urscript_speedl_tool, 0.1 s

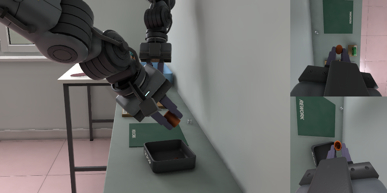R 54 203 555, 59 69 43, 66 -71 24, 21. L 28 191 820, -5 92 -40, -99 0 13, 20. Base. Camera 1110, 0 27 96, 100 0 0

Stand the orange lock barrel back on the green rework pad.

speedl(in_tool([0.165, -0.051, 0.112, 0.58, 0.25, 1.38]), a=5) # right
rq_move(255) # right
speedl(in_tool([0.000, 0.000, 0.000, 0.00, 0.00, 0.00]), a=5) # left
rq_move(254) # left
set_base([0.000, 0.000, 0.00])
